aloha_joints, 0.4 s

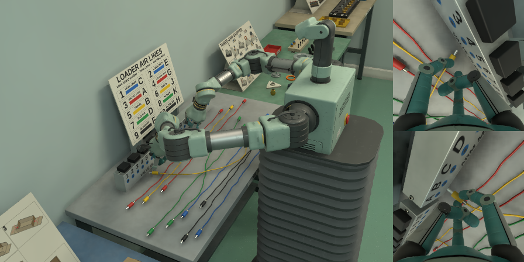R joints 84 20 -99 88 -141 82 46, 614 -64 53, 38 4 -92, -92 -9 -39, 19, tips 0 28 102, 12 3 144, -12 4 145. L joints 87 38 -103 92 -132 72 37, 617 212 52, 36 -3 -93, 93 -7 37, 28, tips 0 -28 102, 16 -9 147, -16 -10 147. Torso joints 392. Base. Camera -312 1406 1160, 43 -72 -54, -87 -49 -5
[1.512, 0.663, -1.805, 1.598, -2.302, 1.260, 0.647, 0.20, 0.000, -0.028, 0.102, 0.016, -0.009, 0.147, -0.016, -0.010, 0.147, 1.459, 0.358, -1.727, 1.536, -2.459, 1.425, 0.801, 0.13, 0.000, 0.028, 0.102, 0.012, 0.003, 0.144, -0.012, 0.004, 0.145, 0.392, 0.000, 0.000, 0.000]

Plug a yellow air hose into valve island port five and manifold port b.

[1.512, 0.663, -1.806, 1.599, -2.302, 1.260, 0.648, 0.20, 0.000, -0.028, 0.102, 0.017, -0.010, 0.147, -0.016, -0.010, 0.147, 1.498, 0.384, -1.727, 1.626, -2.464, 1.472, 0.832, 0.03, 0.000, 0.028, 0.102, -0.004, 0.002, 0.137, 0.004, 0.002, 0.137, 0.392, 0.000, 0.000, 0.000]
